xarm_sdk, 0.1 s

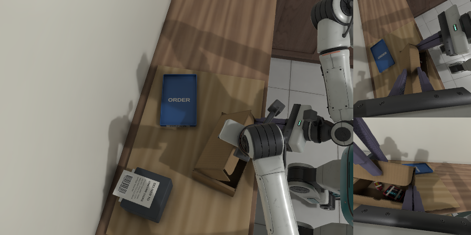R 449 -69 96, 84 -17 -51, -19 -98 1, 2. L 484 27 162, 13 -38 -92, -96 17 -21, 36. Base. Camera 523 368 917, 16 -44 -89, -97 -25 -5
right.set_servo_cartesian([449.1, -68.5, 95.6, 178.9, -59.2, -10.0])
right.set_gripper_position(11)
left.set_servo_cartesian([483.8, 27.3, 162.0, -167.2, -19.8, -104.2])
left.set_gripper_position(238)
base.move(0.0, 0.0, 0.0)

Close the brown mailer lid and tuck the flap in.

right.set_servo_cartesian([447.6, -66.0, 96.6, 180.9, -58.9, -10.8])
right.set_gripper_position(91)
left.set_servo_cartesian([484.9, 27.8, 157.3, -167.2, -19.7, -103.9])
left.set_gripper_position(237)
base.move(-0.1, 0.1, 0.0)
